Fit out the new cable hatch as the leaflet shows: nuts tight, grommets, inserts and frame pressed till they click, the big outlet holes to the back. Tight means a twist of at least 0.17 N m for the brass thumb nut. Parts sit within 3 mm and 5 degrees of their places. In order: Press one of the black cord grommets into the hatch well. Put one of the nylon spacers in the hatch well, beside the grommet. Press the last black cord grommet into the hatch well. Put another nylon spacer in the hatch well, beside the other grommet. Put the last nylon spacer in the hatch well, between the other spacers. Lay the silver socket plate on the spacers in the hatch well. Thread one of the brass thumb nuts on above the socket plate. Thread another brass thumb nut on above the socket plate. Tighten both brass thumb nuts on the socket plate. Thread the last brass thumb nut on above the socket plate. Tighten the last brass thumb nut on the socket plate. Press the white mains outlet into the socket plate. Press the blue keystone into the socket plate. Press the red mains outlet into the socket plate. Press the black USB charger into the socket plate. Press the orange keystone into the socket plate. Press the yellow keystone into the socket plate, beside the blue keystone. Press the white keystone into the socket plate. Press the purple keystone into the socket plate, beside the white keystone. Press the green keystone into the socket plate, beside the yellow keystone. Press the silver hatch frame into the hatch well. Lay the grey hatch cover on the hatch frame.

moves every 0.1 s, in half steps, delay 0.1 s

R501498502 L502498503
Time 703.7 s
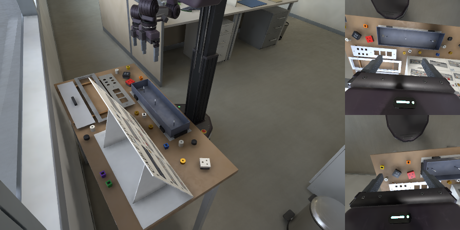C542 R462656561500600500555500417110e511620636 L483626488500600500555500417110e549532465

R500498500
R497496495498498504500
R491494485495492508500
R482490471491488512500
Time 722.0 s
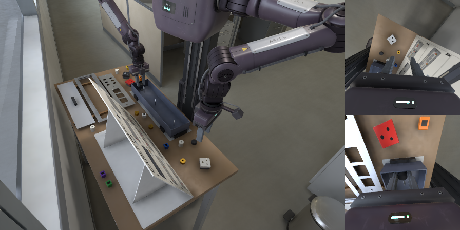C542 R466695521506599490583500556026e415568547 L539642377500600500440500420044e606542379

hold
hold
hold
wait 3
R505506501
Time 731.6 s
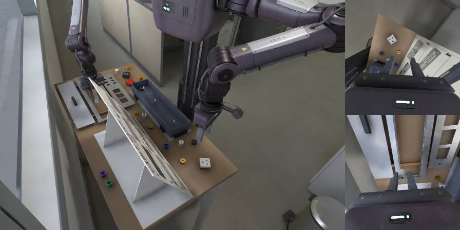C542 R418681469506599490583500556023e406564531 L539642377500600500440500420044e607542379

R610500597
R614500592
R613498591
R612498589
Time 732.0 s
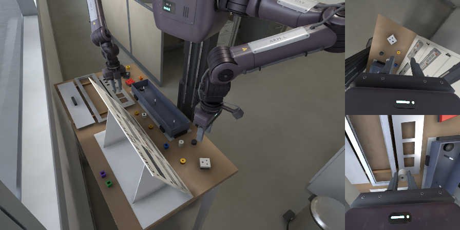C542 R442681491506599491583500555023e411559545 L539642377500600500440500420044e606542379

R611500587
R599500578
R580498564
R558500547
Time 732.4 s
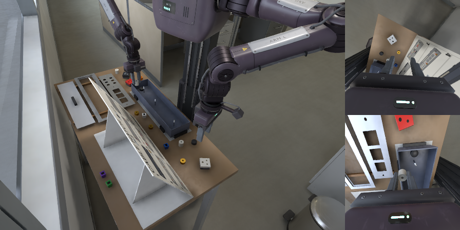C542 R464681509506599491583500556023e414558550 L539642377500600500440500420044e606542379

R536504529
R518510515e497518488
R509518507e495520484
R501520502
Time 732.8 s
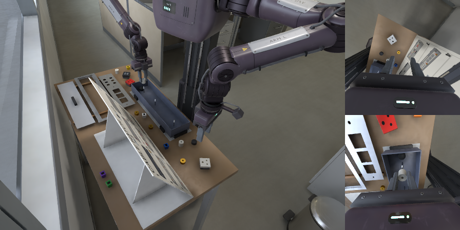C542 R471682514506599490583500555023e414562550 L539642377500600500440500420044e606542378

R501516502
R501510502
hold
hold
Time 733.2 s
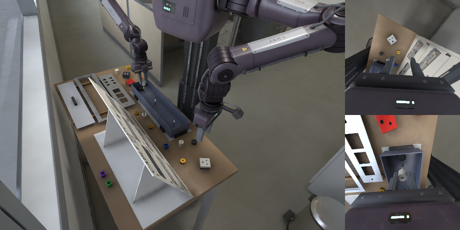C542 R471686514506599491583500555023e414565548 L539642377500600500440500420044e606542379

R503500501
hold
hold
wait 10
R501508502
